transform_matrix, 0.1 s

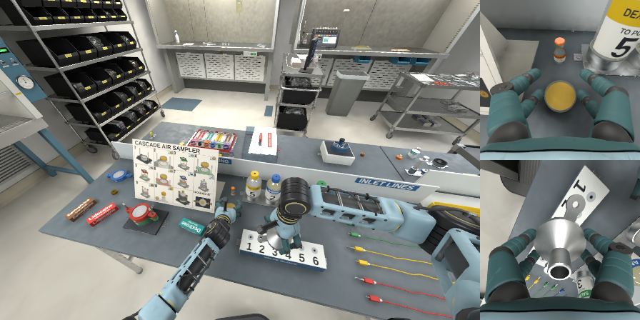R 343 -159 162, 0 0 -100, 95 31 0, 65, tips 19 -41 131, 19 41 131, -19 40 131, -19 -40 131. L 556 -3 34, 83 -21 -51, -25 -97 0, 56, tips 19 36 131, 19 -36 131, -19 -34 131, -19 35 131. Base. Camera 137 -10 699, 73 -7 -68, -10 -100 0
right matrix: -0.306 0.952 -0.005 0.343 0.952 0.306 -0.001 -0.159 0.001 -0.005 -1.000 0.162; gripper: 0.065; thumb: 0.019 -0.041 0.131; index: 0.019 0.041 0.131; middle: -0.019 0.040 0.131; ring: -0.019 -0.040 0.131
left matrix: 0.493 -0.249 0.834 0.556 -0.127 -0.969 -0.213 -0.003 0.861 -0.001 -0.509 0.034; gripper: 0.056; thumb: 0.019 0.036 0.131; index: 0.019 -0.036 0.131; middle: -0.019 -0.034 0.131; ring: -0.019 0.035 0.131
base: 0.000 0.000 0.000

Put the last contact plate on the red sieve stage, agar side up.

right matrix: -0.306 0.952 -0.005 0.343 0.952 0.306 -0.002 -0.159 -0.001 -0.005 -1.000 0.162; gripper: 0.050; thumb: 0.018 -0.024 0.129; index: 0.020 0.014 0.126; middle: -0.018 0.013 0.126; ring: -0.018 -0.013 0.126
left matrix: 0.495 -0.249 0.833 0.557 -0.126 -0.969 -0.215 -0.003 0.860 0.001 -0.510 0.032; gripper: 0.049; thumb: 0.019 0.034 0.131; index: 0.019 -0.031 0.130; middle: -0.019 -0.030 0.130; ring: -0.019 0.030 0.130
